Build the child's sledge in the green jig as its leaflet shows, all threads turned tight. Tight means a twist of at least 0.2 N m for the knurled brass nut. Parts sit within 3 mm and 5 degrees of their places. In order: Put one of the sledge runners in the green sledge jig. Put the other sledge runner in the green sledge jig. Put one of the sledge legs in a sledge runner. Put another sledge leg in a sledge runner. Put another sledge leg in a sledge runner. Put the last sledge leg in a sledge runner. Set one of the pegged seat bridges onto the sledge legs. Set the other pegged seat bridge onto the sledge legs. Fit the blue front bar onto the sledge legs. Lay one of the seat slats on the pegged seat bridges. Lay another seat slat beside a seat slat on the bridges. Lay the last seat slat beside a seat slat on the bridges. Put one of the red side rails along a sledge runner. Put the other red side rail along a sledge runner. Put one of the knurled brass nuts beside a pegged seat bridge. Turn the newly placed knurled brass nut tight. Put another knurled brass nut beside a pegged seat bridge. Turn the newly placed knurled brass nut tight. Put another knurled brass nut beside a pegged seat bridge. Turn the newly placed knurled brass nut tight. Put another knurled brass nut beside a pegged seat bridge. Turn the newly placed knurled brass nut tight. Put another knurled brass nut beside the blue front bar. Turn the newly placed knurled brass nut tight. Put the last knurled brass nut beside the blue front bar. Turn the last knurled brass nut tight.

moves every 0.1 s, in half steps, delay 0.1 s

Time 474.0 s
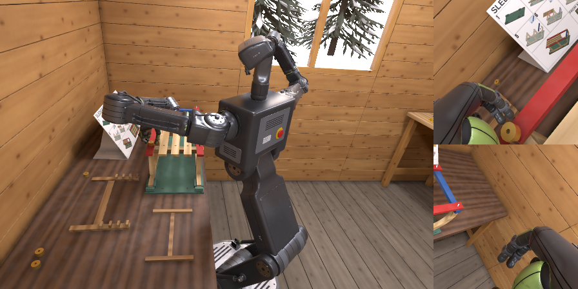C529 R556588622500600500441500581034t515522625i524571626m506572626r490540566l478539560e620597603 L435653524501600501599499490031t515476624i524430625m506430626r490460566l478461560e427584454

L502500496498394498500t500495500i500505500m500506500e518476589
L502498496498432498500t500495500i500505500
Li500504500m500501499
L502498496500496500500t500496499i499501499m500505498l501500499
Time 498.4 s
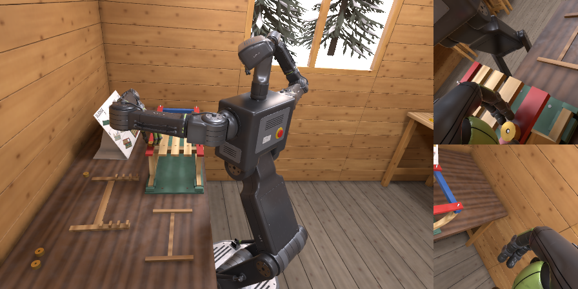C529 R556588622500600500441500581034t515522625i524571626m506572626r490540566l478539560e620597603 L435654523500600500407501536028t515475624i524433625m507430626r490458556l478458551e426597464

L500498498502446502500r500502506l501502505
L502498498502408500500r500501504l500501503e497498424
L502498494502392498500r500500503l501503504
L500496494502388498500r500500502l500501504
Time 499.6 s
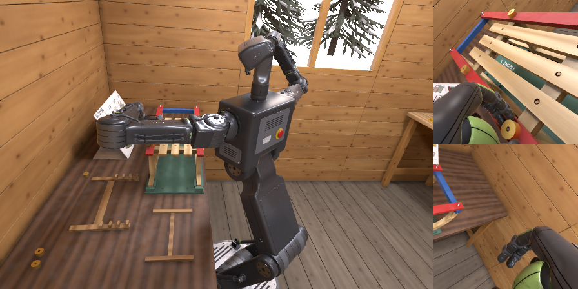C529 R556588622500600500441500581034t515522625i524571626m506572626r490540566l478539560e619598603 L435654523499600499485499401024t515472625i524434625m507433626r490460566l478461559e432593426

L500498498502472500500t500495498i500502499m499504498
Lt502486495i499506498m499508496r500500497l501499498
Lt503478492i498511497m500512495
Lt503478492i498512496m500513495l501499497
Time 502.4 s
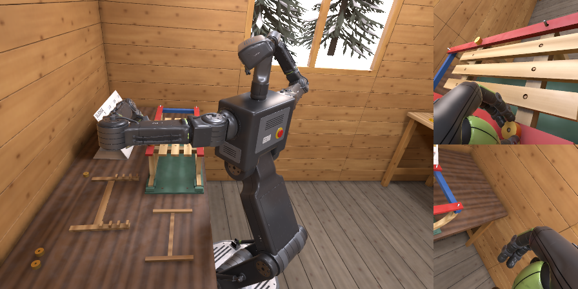C529 R556588622500600500441500581034t515522625i524571626m506572626r490540566l478539560e620597603 L435654523500600500439500421017t517469624i524437625m506436625r490458556l478458551e429598433

L502496498500570502500
L502496498500566500500
L500496500500532500500t496479492
hold
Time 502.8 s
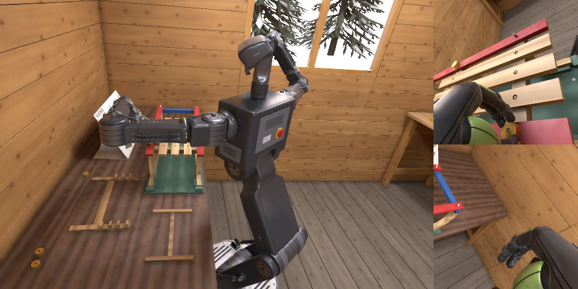C529 R555588622500600500441500581034t515522625i524571626m506572626r490540566l478539560e620597603 L435654523500600500414500449016t519469624i523438625m506437625r490458556l478458551e427599440

Lt493479492m500509496
L502496498500502500500
L500498498500526500500
L500498500500558500500
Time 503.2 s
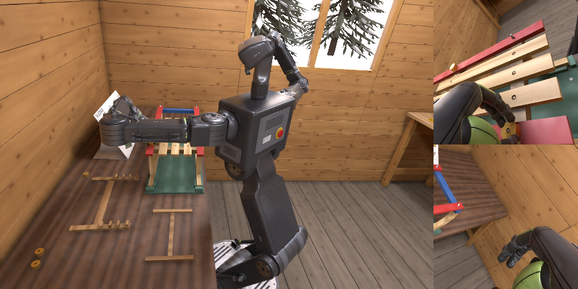C529 R556588622500600500441500581034t515522625i524571626m506572626r490540566l478539560e620597603 L435654523500600500413500452016t518468624i523438625m506436625r490458556l478458551e427599441

L500496500500554500500t492479492i499510497
hold
L502496500500506502500
L502496498500502502500t490479492m500508497
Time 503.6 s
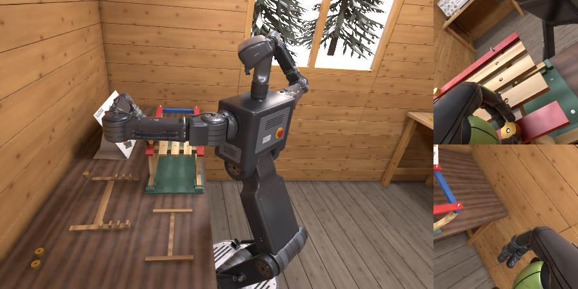C529 R555588622500600500441500581034t515522625i524571626m506572626r490540566l478539560e620597603 L435654523501600500403501478016t519468624i524438625m506437625r490458556l478458551e426600449

hold
L500498500500516500500
L500498500500536500500t489479491i498509497
L500496500500534500500
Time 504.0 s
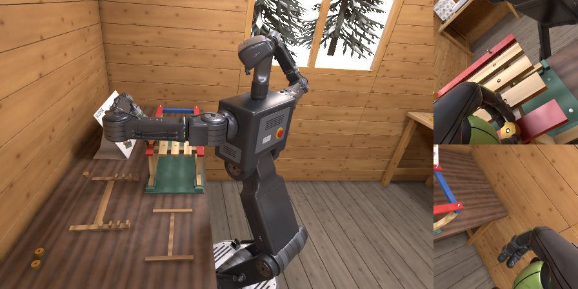C529 R556588622500600500441500581034t515522625i524571626m506572626r490540566l478539560e620597603 L435654523500600500401501485016t519468624i524438625m506437625r490458556l478458551e426600450

hold
L502498502500506502500
hold
Lt494483494
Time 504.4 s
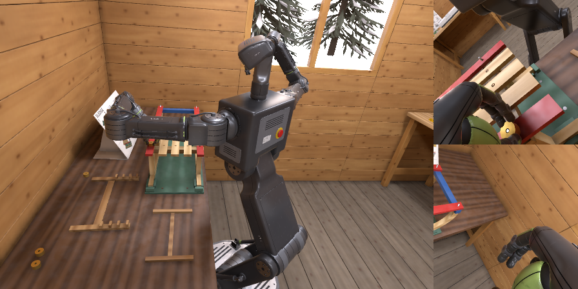C529 R555588622500600500441500581034t515522625i524571626m506572626r490540566l478539560e620597603 L435654523500600500400500496016t519468624i523437625m506436625r490458556l478458551e426600454

Lt495492498i500504499m500504499
Lt500501500i500499500m500499500
Lt499502500i500497500m500497500
Lt498504500i500495500m500495500
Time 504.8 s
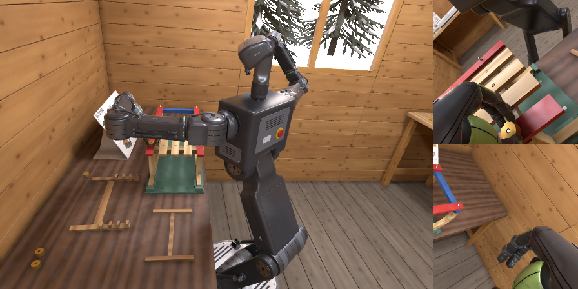C529 R556588622500600500441500581034t515522625i524571626m506572626r490540566l478539560e620597603 L435654523500600500400500497018t522469624i524436625m506436625r490458556l478458551e426600454

Lt496507500i500493500m500493500r500502502l500501501
Lt494507500i500495500m500495500r500502506l501502505
Lr500500505l500501504
Lt497502500r500500503l500501503
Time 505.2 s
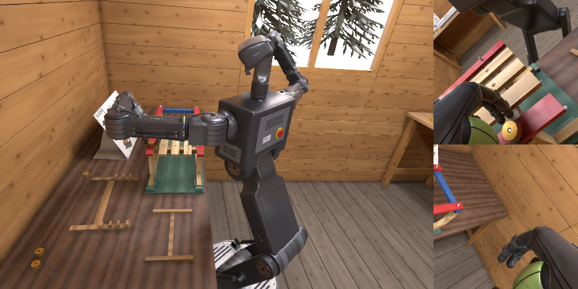C529 R556588622500600500441500581034t515522625i524571626m506572626r490540566l478539560e620597603 L435654524500600500400500497032t517476624i524429625m506429625r490460560l478460554e426600455

L500498496r500500502l500500502
Lr500500502
Lr500500502
Lr500500502l500500502
Lr500500502
Lr500500502
Ll501500501
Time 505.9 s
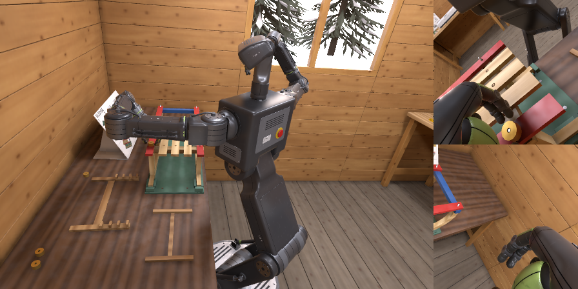C529 R556588622500600500441500581034t515522625i524571626m506572626r490540566l478539560e620597603 L435654523500600500400500497034t515478624i524429625m506429625r490459565l478460558e426600455

L502500496r500501501
hold
Ll500501501
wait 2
L500484498
L500468498e500482502
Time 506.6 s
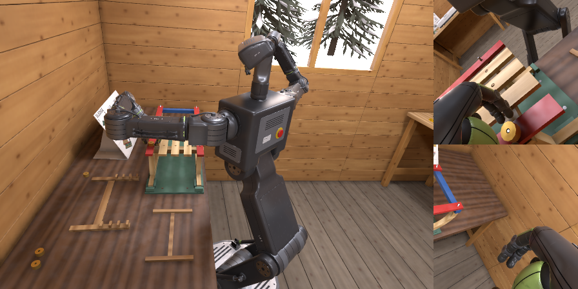C529 R556588622500600500441500581034t515522625i524571626m506572626r490540566l478539560e620597603 L435654523500600500400500497034t515478624i524429625m506429625r490460566l478461560e426600454

Re496502502 L502456498e502476498
L502450496e500480502
L502446496e500482504
L500442498e500478506
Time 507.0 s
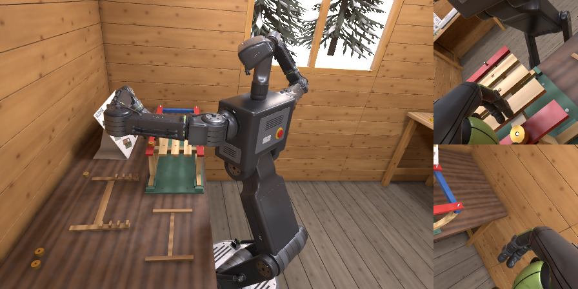C529 R556588622500600500441500581034t515522625i524571626m506572626r490540566l478539560e620597603 L435646523500600500400500497034t515478624i524429625m506429625r490460566l478461560e426597454

L500454498e502478502
L502466498e502484502
L502480498e500496504
Le500500502
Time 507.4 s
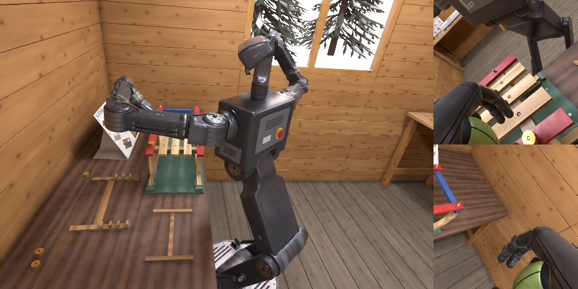C529 R556588622500600500441500581034t515522625i524571626m506572626r490540566l478539560e620597603 L435636523500600500400500497034t515478624i524429625m506429625r490460566l478461560e426592454

hold
hold
L491506483500486500500t500501500i500499500m500499500
L480514465500472500500
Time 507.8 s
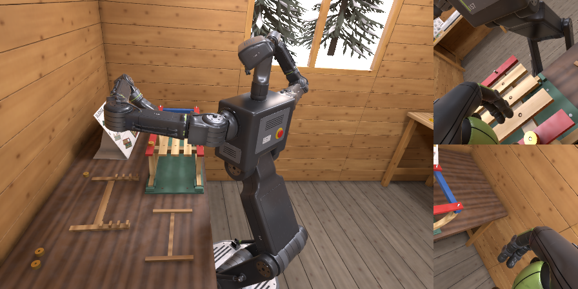C529 R556588622500600500441500581034t515522625i524571626m506572626r490540566l478539560e620597603 L435636523500600500400500497034t515478624i524429625m506429625r490460566l478461560e426592454

L466522444500456500500
L459528431502442500500
L450534419502432500500
L446538414500426500500
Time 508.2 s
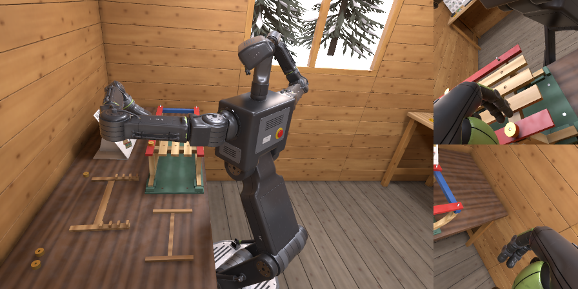C529 R556588622500600500441500581034t515522625i524571626m506572626r490540566l478539560e620597603 L428640513500600500406500467035t515478624i524428625m506428625r490460566l478461560e428595438

L446538412500424500500
L448538411500424500500
L448536413502428500500
L450536419502432500500
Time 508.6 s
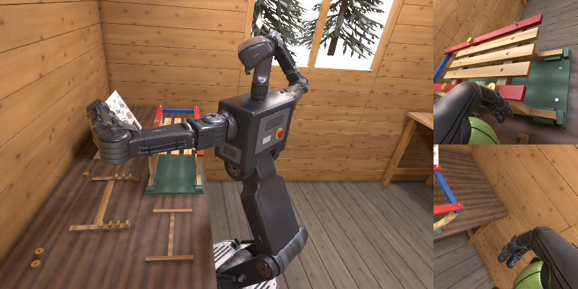C529 R555588622500600500441500581034t515522625i524571626m506572626r490540566l478539560e620597603 L417649495500600500438500422035t515478624i524428625m506428625r490460566l478461560e437599414

L459530431500440500500
L466524442500450500500
L468522446500452500500
L466524442500450502500
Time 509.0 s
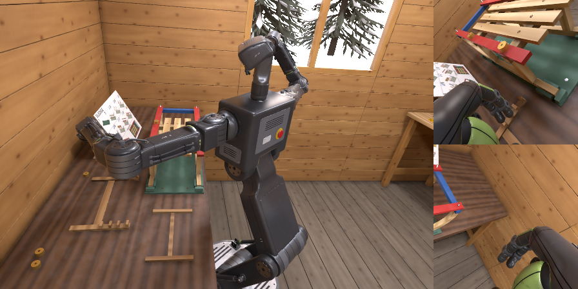C529 R555588622500600500441500581034t515522625i524571626m506572626r490540566l478539560e620597603 L408656480500600500478500402035t515478624i524428625m506428625r490460566l478461560e447600401

Re500500502 L459530433500442502500e541504461
L452534421500432500500e544502465
L450534417500428500500e540498467
L452534419500430500500e532494476
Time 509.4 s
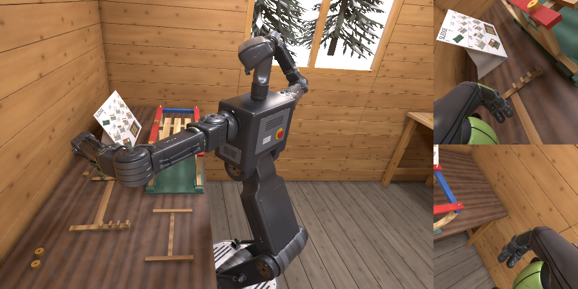C529 R555588622500600500441500581034t515522625i524571626m506572626r490540566l478539560e620597603 L399663465500600500522500402035t515478624i524428625m506428625r490460566l478461560e456600393

L457530431500440502500e525496480
L464526442500450502500e515496487
L468524448500454502500e510496493
L466524444500452500500
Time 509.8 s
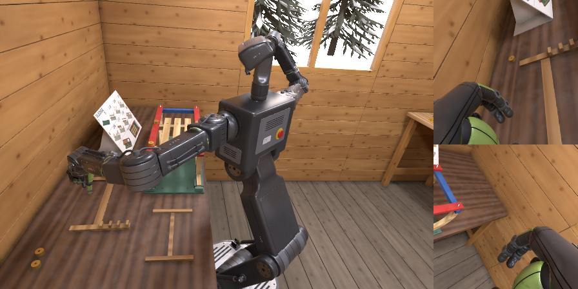C529 R555588622500600500441500581034t515522625i524571626m506572626r490540566l478539560e620597603 L389670450500600501562500422035t515478624i524428625m506428625r490460566l478461560e461599389

L457528433500440500500
L453534423500432500500
L450536419500428500500
L450536421500428500500
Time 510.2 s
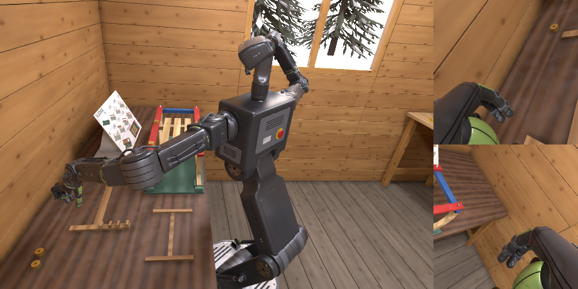C529 R556588622500600500441500581034t515522625i524571626m506572626r490540566l478539560e620597603 L380676436500600501589500455035t515478624i524428625m506428625r490460566l478461560e461598389

L457530433498438500500
L464524444498450500500
L466524448498452500500
L466524446500452502500
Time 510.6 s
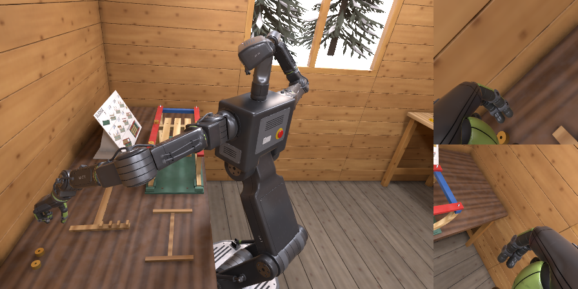C529 R555588622500600500441499581034t515522625i524571626m506572626r490540566l478539560e620597603 L371683421501600500600499499035t515478624i524428625m506428625r490460566l478461560e456599392

L466528444500448502500
L466530444500448500500
L475530460498462500500
L487526479498480500500
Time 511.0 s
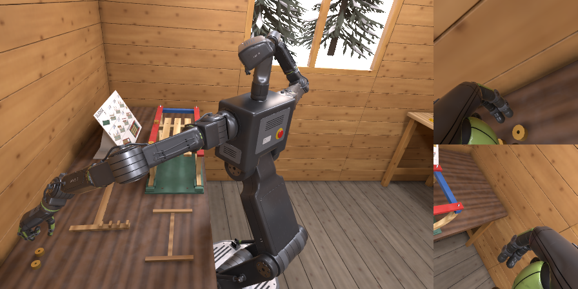C529 R555588622500600500441499581034t515522625i524571626m506572626r490540566l478539560e620597603 L363690409500600501594500535035t515478624i524428625m506428625r490460566l478461560e449602398

L495514492
L500502498500498500500
hold
hold
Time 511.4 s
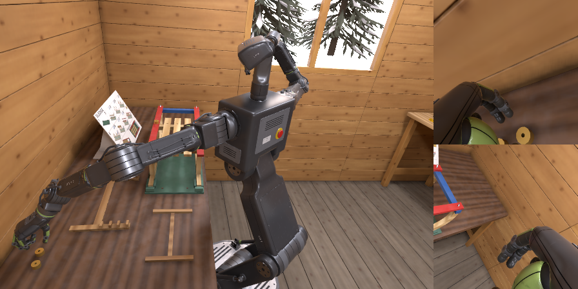C529 R555588622500600500441500581034t515522625i524571626m506572626r490540566l478539560e620597603 L361694406500600500590500544035t515478624i524428625m506428625r490460566l478461560e446603402

hold
hold
L502496502
L502496504
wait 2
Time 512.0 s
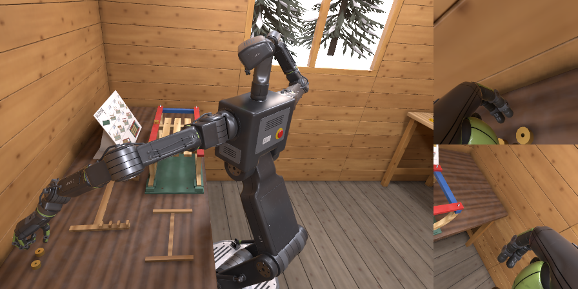C529 R555588622500600500441500581034t515522625i524571626m506572626r490540566l478539560e620597603 L361693406500600500590500544035t515478624i524428625m506428625r490460566l478461560e446603402

hold
L502514502500494500500
L502530502500488500500
L502538502500488500500
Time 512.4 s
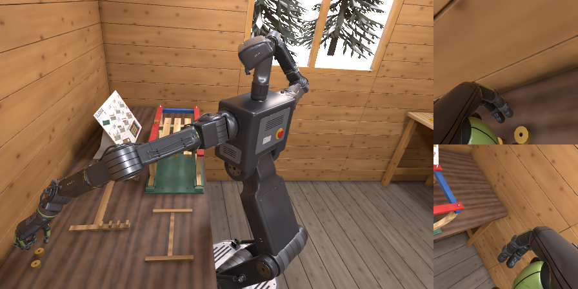C529 R555588622500600500441499581034t515522625i524571626m506572626r490540566l478539560e620597603 L362696407500600500589500546035t515478624i524428625m506428625r490460566l478461560e446604403

L500534500
L502530500
L502524500500498502500
L502514500e491504513
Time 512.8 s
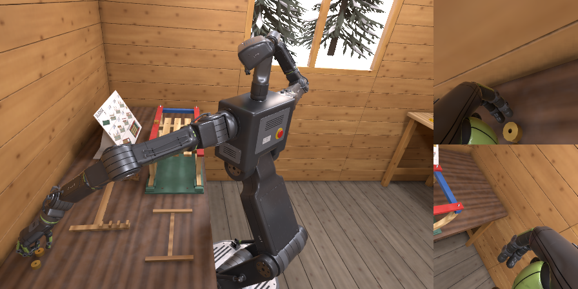C529 R555588622500600500441500581034t515522625i524571626m506572626r490540566l478539560e620597603 L361703407500600500587500550035t515478624i524428625m506428625r490460566l478461560e442607407

L502502502500500500500e496498506
Le498496502
hold
hold
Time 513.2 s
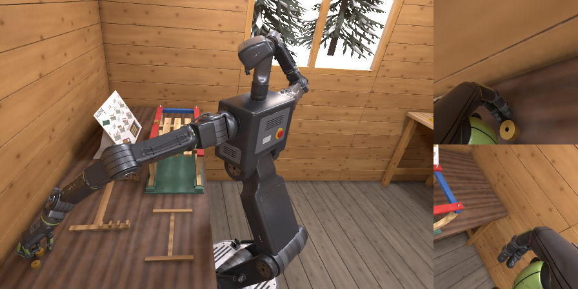C529 R555588622500600500441500581034t515522625i524571626m506572626r490540566l478539560e620597603 L361705407500600500586500550035t515478624i524428625m506428625r490460566l478461560e441607409

Lt500495500i500503500m500505500
hold
Li500503500m500505500
Lt500497500i500503500m500505500
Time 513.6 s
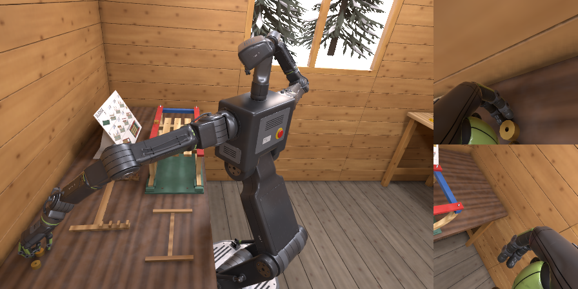C529 R555588622500600500441500581034t515522625i524571626m506572626r490540566l478539560e620597603 L361705407500600500586500550028t515474624i524431625m506432625r490460566l478461560e441607409

Lt500497500i500503500m500505500
Lt500497501i500503501m500505500
Lt500499500i500503500m500500499
Lt500501500i500504500m500500499
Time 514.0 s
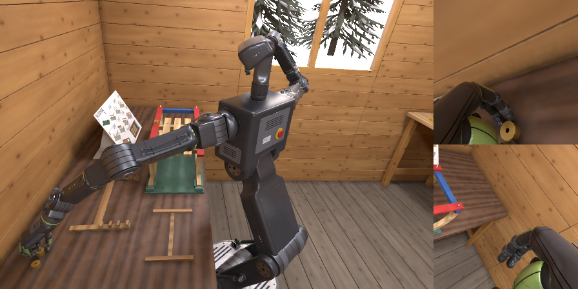C529 R555588622500600500441500581034t515522625i524571626m506572626r490540566l478539560e620597603 L361704407500600500586500550023t515472625i524434625m506436626r490460566l478461560e441607409

L502498500i500505500
hold
Lt500497500i500500499
Lt501492498i499501499m500502499r500500499l501500499
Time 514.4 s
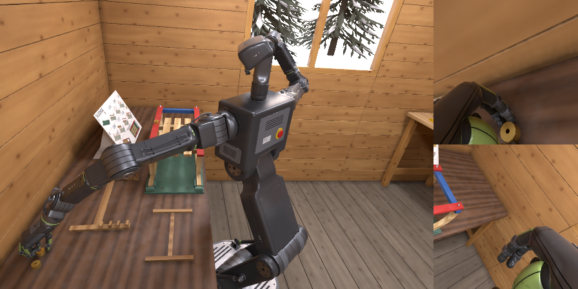C529 R555588622500600500441500581034t515522625i524571626m506572626r490540566l478539560e620597603 L361704407500600500586500550022t515474625i524438626m506435625r490460566l478461560e441607409

Lt500493498r500500497l501500497
Lt500494499i499503500
Lt500495499i500504499m500503499r500500497l501500497
Lt501493499m500504499r500500497l500500497
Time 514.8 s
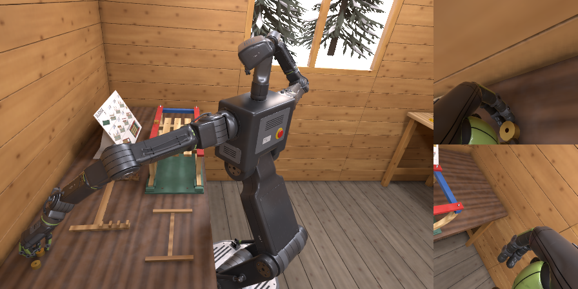C529 R555588622500600500441500581034t515522625i524571626m506572626r490540566l478539560e620597603 L361705407500600500586500550020t515471624i523437625m506435625r490460563l479461557e441607409

hold
L502494500t501492498i499504499m500504499r500500497l500499498
L502480500t501491498r500499497l501499498
L500462500m500505499
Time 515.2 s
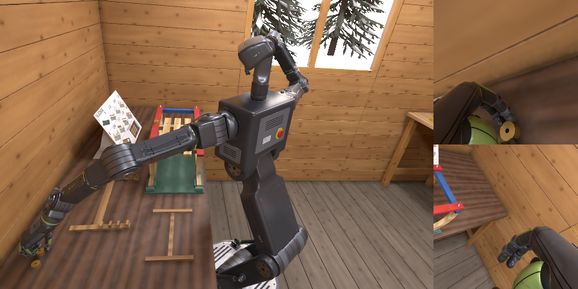C529 R555588622500600500441500581034t515522625i524571626m506572626r490540566l478539560e620597603 L362704407500600500586500550019t515471624i524438625m506436625r490460560l479461554e441607409

L502442498i499505499r500499498l500499498
L502426500m500505498
L502416498t501489497i499506498r499499498
L502414500m500506497l500499499
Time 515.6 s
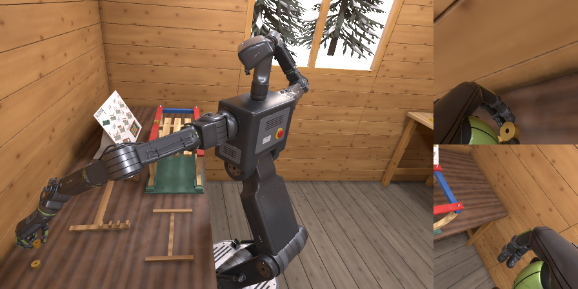C529 R555588622500600500441500581034t515522625i524571626m506572626r490540566l478539560e620597603 L361691407500600500586500550019t515471624i523438625m506436625r490459557l479459552e445603403

L504414500m500505498r500499499
L502416500i500505499r500498499
L502420498
L502428500
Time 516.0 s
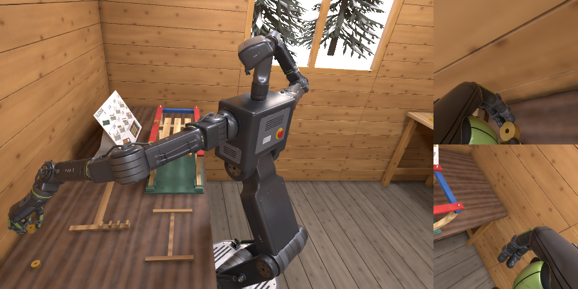C529 R555588622500600500441500581034t515522625i524571626m506572626r490540566l478539560e620597603 L361674406500600500586500550019t515471624i524438625m506436625r490458556l478458551e452600396

L502442502
L502460500
L502478500
hold
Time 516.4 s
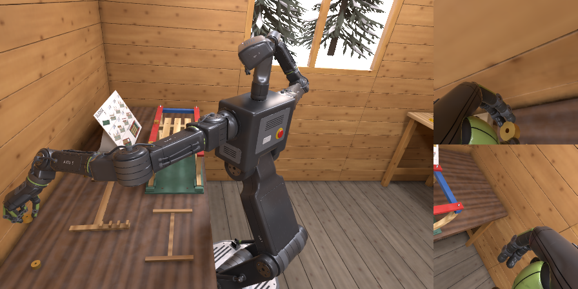C529 R555588622500600500441500581034t515522625i524571626m506572626r490540566l478539560e620597603 L361663406500600500586500550019t515471624i524438625m506436625r490457556l478458551e454600394

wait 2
B499498502
B495490509
B490479520
B485468531
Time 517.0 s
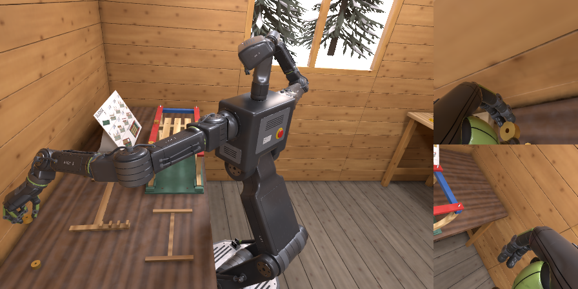C529 R554588622500600501440500580034t515522625i524571626m506572626r490540566l478539560e621597604 L363664405501600500586499551019t515471624i524438625m506436625r490457556l478458551e457600393

B481459539
B478451546
B476445552
B474441556
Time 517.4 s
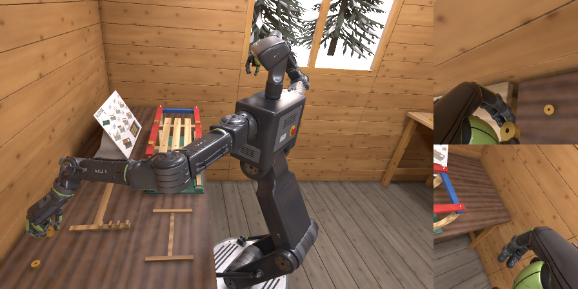C529 R558588629500600500432499573034t515522625i524571626m506572626r490540566l478539560e626597618 L391663392500600500580500560019t515471624i524438625m506436625r490457556l478458551e485599390

B474440557
B474440557
B475443554
B477448549
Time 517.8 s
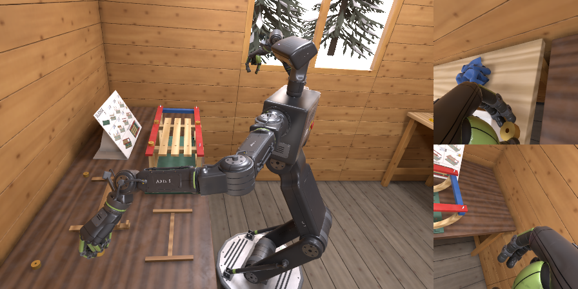C529 R559588640499600500421499561034t515522625i524571626m506572626r490540566l478539560e627597640 L435663378500600501569500573019t515471624i524438625m506436625r490457556l478458551e527600392

B480456543
B484465535
L492504497 B488474525
B493485514
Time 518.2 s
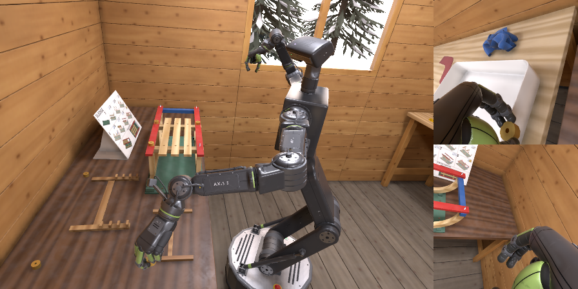C529 R560588649499600500413499550034t515522625i524571626m506572626r490540566l478539560e626597657 L471662373500600500558500581019t515471624i524438625m506436625r490457556l478458551e560600398

hold
hold
hold
hold
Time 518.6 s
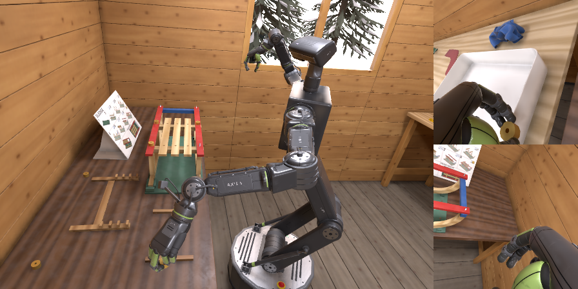C529 R559588650499600500412499548034t515522625i524571626m506572626r490540566l478539560e625597661 L477663372500600500556500583019t515471624i524438625m506436625r490457556l478458551e566600400

hold
hold
hold
hold
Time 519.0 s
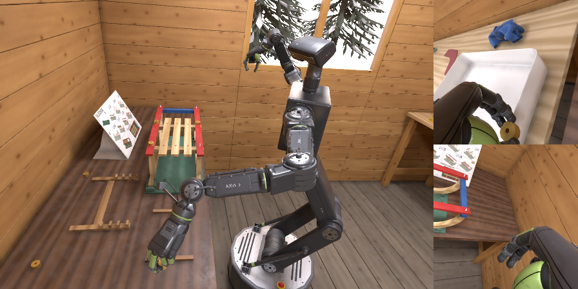C529 R559588649500600500412500548034t515522625i524571626m506572626r490540566l478539560e625597660 L476663372500600500556500583019t515471624i524438625m506436625r490457556l478458551e566600400

hold
L500478500
L502454501
L504426501
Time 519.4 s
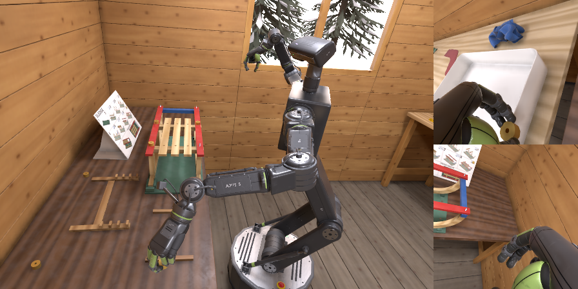C529 R559588649500600500412500548034t515522625i524571626m506572626r490540566l478539560e625597660 L476662372500600501556499583019t515471624i524438625m506436625r490457556l478458551e566600400

L505410509500502500500
L506406535500510500500
L507416563500518500500
L509438587500526500500
